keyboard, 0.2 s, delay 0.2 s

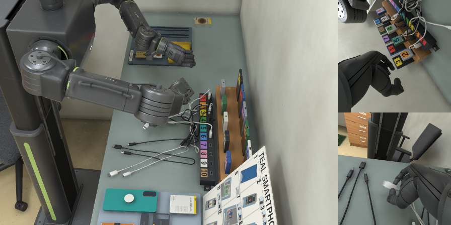R -73 1067 999, -17 94 -28, -82 2 57, 4, tips 15 26 90, 16 49 92, 5 37 55, -9 36 48, -18 35 44. L 97 945 1227, 85 37 37, -39 0 92, 13, tips 14 -22 90, 14 -57 91, 5 -36 62, -8 -34 56, -18 -33 50. Base. Camera 1109, 0 71 71, 100 0 0

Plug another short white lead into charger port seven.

R> d3 r6 s6 i1 e8 l1 x4
